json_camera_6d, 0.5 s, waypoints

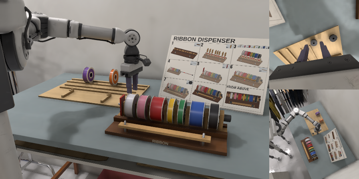R -10 -2 998, 2 94 34, -50 30 -81, 39. Base. Camera 383, -2 -94 -33
{"arm": {"position": [-0.010, -0.002, 0.998], "rotation": [0.868, 0.155, -0.473, -0.497, 0.302, -0.813], "gripper": 0.039}, "base": [0.000, 0.000, 0.000]}

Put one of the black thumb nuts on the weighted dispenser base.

{"arm": {"position": [-0.009, 0.026, 1.008], "rotation": [0.866, 0.156, -0.476, -0.500, 0.298, -0.813], "gripper": 0.039}, "base": [0.000, 0.000, 0.000]}
